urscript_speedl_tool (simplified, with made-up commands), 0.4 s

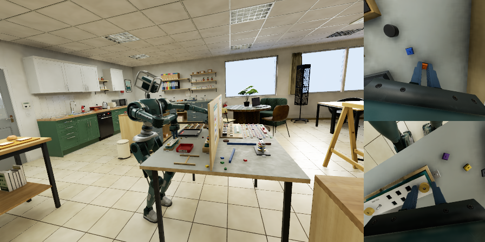R -91 437 1494, 0 100 0, 50 0 86, 34. L 303 474 1852, 0 100 0, 73 0 -69, 13. Base. Camera 492, -1 19 98, 100 7 0

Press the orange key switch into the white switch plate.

right: speedl(in_tool([0.001, -0.019, -0.046, 0.00, 0.00, 0.00]), a=5)
right: rq_move(175)
left: speedl(in_tool([-0.026, -0.001, -0.087, 0.00, 0.00, 0.13]), a=5)
left: rq_move(234)
set_base([0.000, 0.000, 0.000])
